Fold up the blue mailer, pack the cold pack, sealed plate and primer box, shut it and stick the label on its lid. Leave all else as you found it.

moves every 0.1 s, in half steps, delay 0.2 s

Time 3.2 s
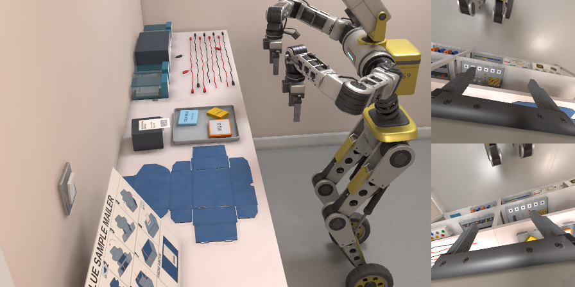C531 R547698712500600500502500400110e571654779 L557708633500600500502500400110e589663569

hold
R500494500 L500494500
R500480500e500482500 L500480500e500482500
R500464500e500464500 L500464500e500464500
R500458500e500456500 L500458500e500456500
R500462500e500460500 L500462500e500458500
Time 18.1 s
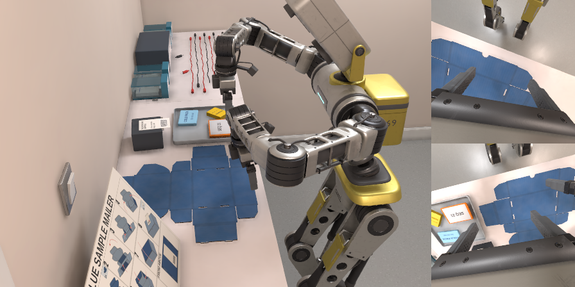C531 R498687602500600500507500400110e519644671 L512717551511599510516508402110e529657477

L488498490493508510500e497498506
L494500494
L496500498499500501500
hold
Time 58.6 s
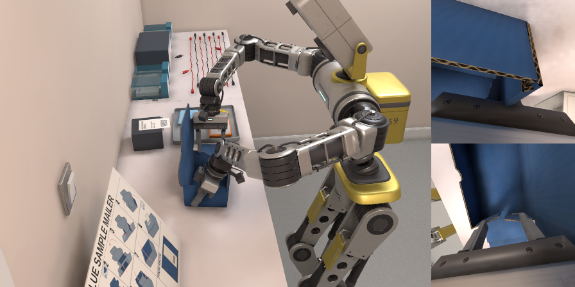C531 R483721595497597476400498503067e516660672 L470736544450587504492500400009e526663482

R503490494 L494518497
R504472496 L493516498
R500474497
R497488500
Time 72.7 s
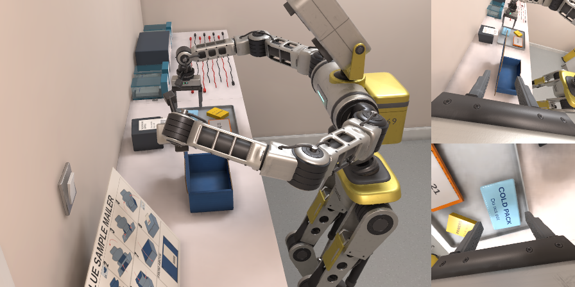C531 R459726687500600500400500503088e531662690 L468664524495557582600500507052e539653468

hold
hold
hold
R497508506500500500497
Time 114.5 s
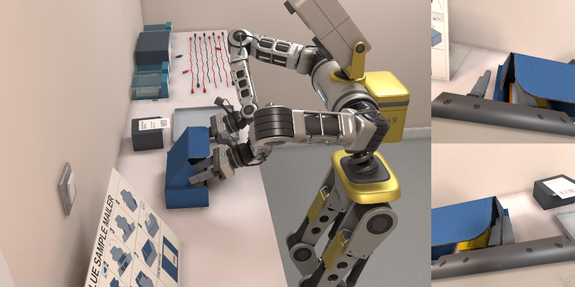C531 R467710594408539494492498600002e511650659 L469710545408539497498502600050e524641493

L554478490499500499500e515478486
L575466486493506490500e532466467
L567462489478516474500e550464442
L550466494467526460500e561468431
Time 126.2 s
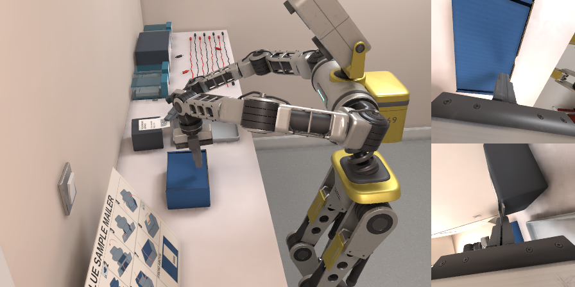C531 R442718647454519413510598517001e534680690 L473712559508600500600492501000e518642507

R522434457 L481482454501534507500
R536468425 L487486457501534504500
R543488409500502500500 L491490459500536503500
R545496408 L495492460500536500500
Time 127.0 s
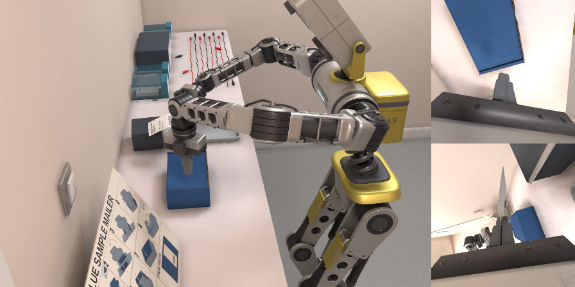C531 R453704622453521414510598518000e543672698 L468706541500600500588500453000e522641495

R546500406 L499496479500522500500
R545500408500502500500
R545502408
R545504408
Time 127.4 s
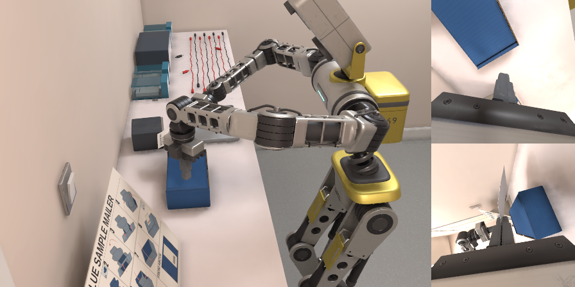C531 R464704602452521415510598518000e541674696 L467705534500600500576500435000e524642491

R540514415500502500500
R534524429
R521518458
hold
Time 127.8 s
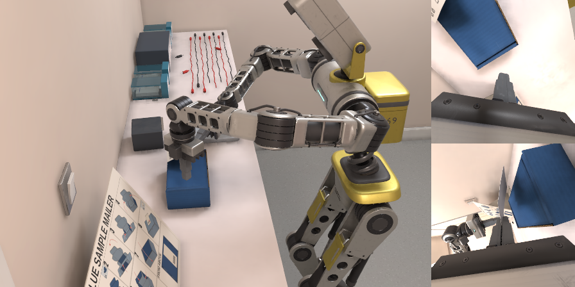C531 R473705582450521416510598518000e534679690 L467705534500600500576500435000e524642491

hold
hold
hold
R500520500 L486506541500508500500
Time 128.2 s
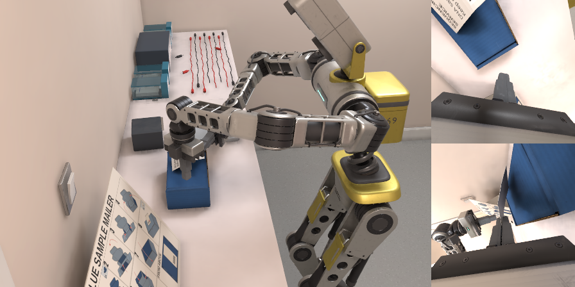C531 R476707577450521416511598518000e532682688 L467705534500600500576500435000e524642491

R500540500 L472514581500516500500e465508574
R499546501 L466518601500520500500
R500536500 L466516598500520500500
R503520497 L469514595500520500500
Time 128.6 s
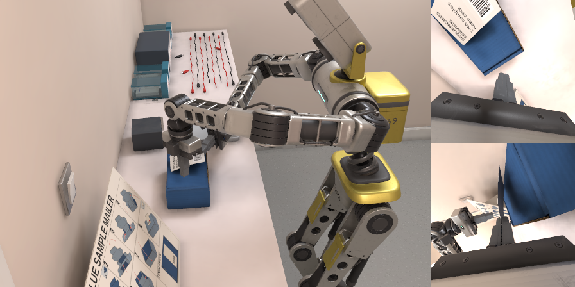C531 R476711576450521416511598518000e533686687 L464706543500600500572500430000e521643498

L469518595501520501500
L474538586501516501500
L481556567500512500500
L491556537
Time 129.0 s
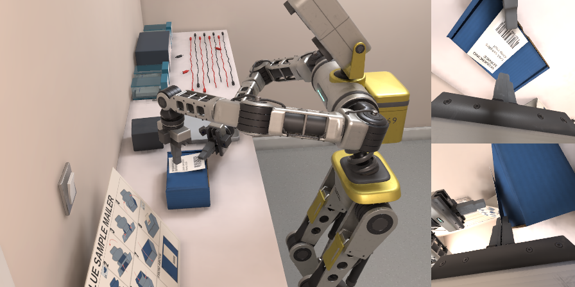C531 R476716576450521416510598518000e534690686 L457710564501600500560500420000e515649520

L497542511
L499522499
R500502500
hold
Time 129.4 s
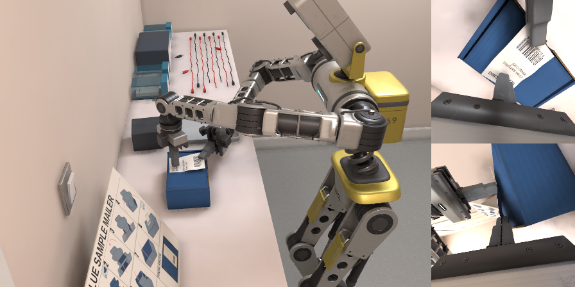C531 R476716577450521416510598518000e534690686 L455719573500600500556500417000e514658533

hold
R500498500503500500512
R501496501 L499514499
R509494519
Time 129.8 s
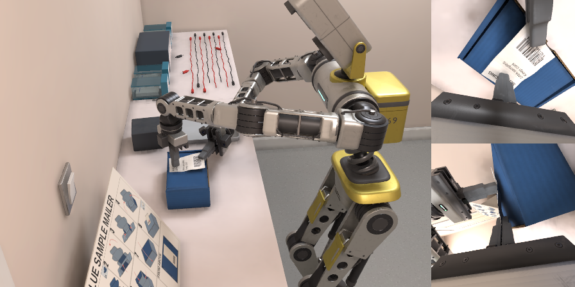C531 R476716577450520416511598517001e534690686 L455720573500600500556500417000e514658532

R519492534
R524488546
R524482549 L499508499500500500500
R516464551 L503494500
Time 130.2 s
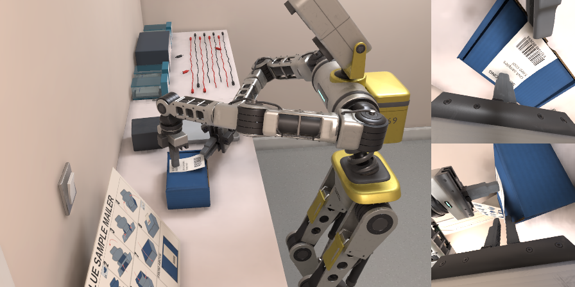C531 R478715580450521416511598518012e537688690 L455720573500600500556500417000e514658533

R503444552 L511480500
R499436554 L534478501
R499438548497500500500 L554492501
R499462528 L542518501
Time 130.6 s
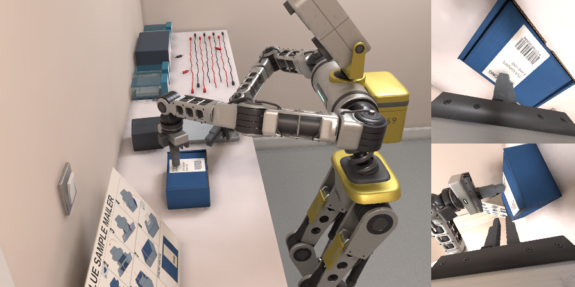C531 R481705593450521416511598519012e547675700 L457717573500600500556500417000e514654528

R498488510500500500500 L518534502
L503526500
L503508500
L506492500e503484500
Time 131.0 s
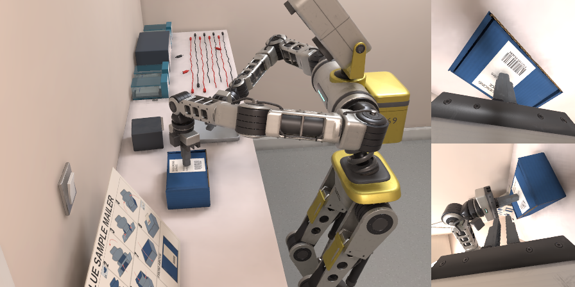C531 R482699598450521416511598518012e550671702 L464720574500600500556500417000e514653523

L514474500e503476494
L535474502e505474476
L555494503e505478468
L541520503
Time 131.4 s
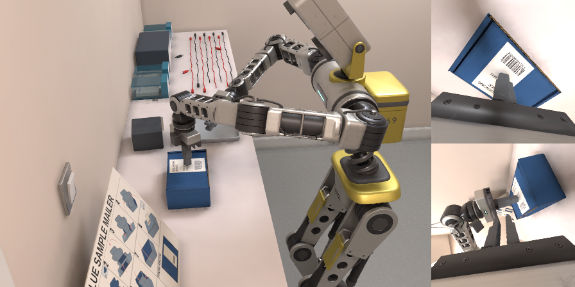C531 R481699598450521416511598518012e550671702 L466717574500600500556500417000e515649520

L518536502
L506528500
L501508499
L503484497
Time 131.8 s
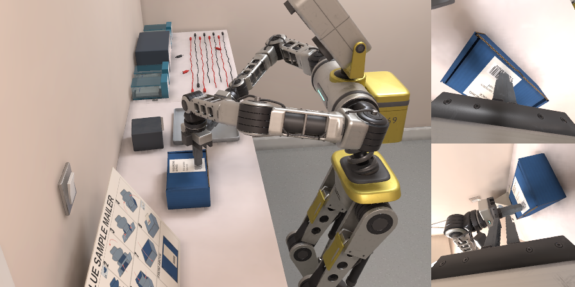C531 R481699598450521416511598518012e550671702 L474721574500600500556500417000e515649518

L502462496
L500464497
L500484500
hold
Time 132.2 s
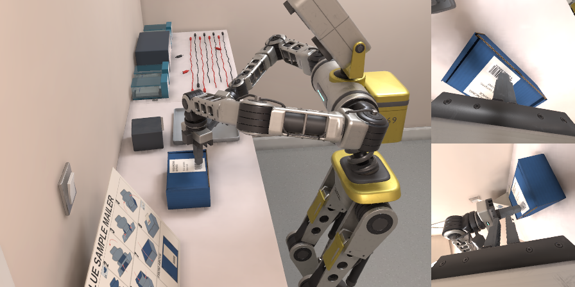C531 R481699598450521416511598518012e550671702 L474717574500600500556500417000e515647517

hold
R497488514503500497540 L503488480500500500540
R492476527506500497540 L507474463500500500540
R491470531509500497540 L508466456500500500540
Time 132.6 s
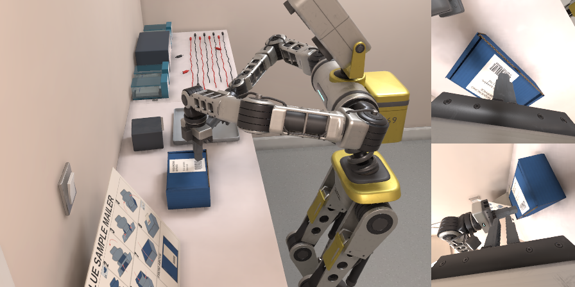C531 R481699598450521416511598518012e550671702 L474715574500600500556500417000e515646517

R491472531507500496512 L508468454500500500540
R489468535507500496500 L510470447500500500530
R488468536509500495500e521456505 L511468445
R491476528507500496500 L513468435e526478446
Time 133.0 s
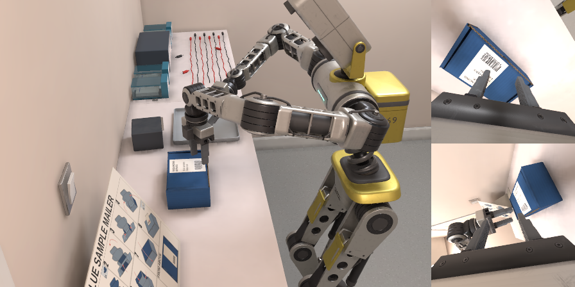C531 R480693604451526417513597522060e552660703 L475709565500600500556500417067e518642508

R497490514 L515470423e531478437
L516472413
L517472410
L517472410
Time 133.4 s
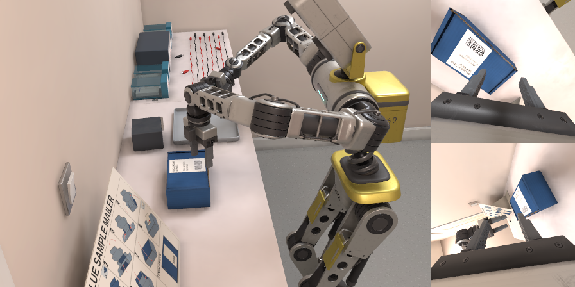C531 R478688610451531418516595527060e555653704 L478702551500600500556500417070e524638495

L516472413
L513480435
L506492472
hold
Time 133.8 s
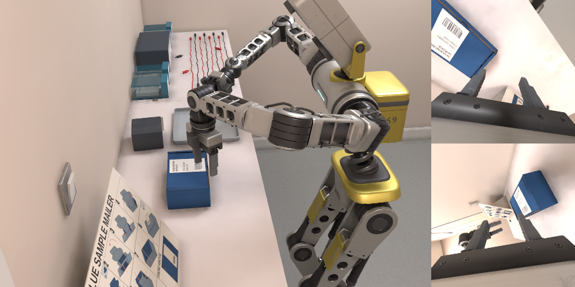C531 R478688610451531418516595527060e555653704 L482696531500600500556500417070e533637480

L499500501
hold
hold
hold
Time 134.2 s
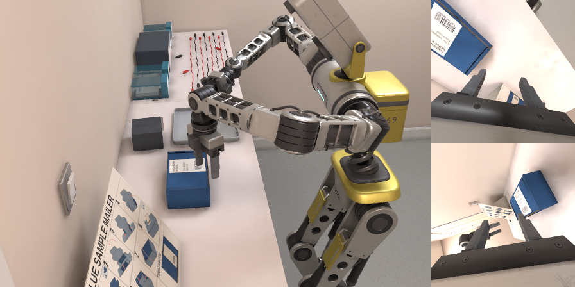C531 R478688610451531418516595527060e555653704 L483695528500600500556500417070e535637478

hold
hold
hold
hold
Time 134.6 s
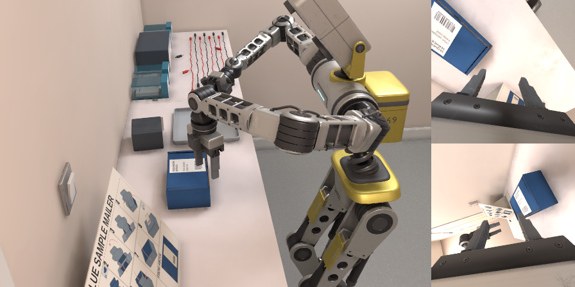C531 R478688610451531418516595527060e555653704 L483695528500600500556500417070e535637478

hold
hold
hold
hold
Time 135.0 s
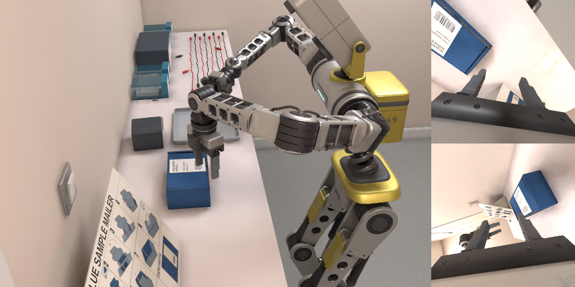C531 R478688610451531418516595527060e555653704 L483695528500600500556500417070e535637478

done
